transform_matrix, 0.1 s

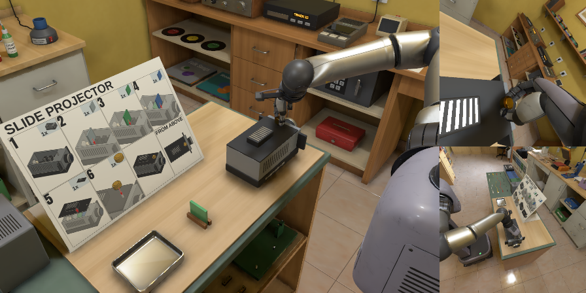R 448 -357 922, -2 1 -100, 57 -82 -2, 20, tips 12 23 104, 20 56 105, 5 55 104, -9 36 47. Base. Camera 101 423 1483, 45 -65 -62, -82 -57 0
matrix: 0.823 0.567 -0.020 0.448 0.568 -0.823 0.009 -0.357 -0.011 -0.019 -1.000 0.922; gripper: 0.020; thumb: 0.012 0.023 0.104; index: 0.020 0.056 0.105; middle: 0.005 0.055 0.104; ring: -0.009 0.036 0.047
base: 0.000 0.000 0.000

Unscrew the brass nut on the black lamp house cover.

matrix: 0.342 0.940 -0.007 0.449 0.940 -0.342 0.003 -0.354 0.001 -0.008 -1.000 0.923; gripper: 0.004; thumb: 0.012 0.035 0.100; index: 0.019 0.051 0.104; middle: 0.005 0.053 0.103
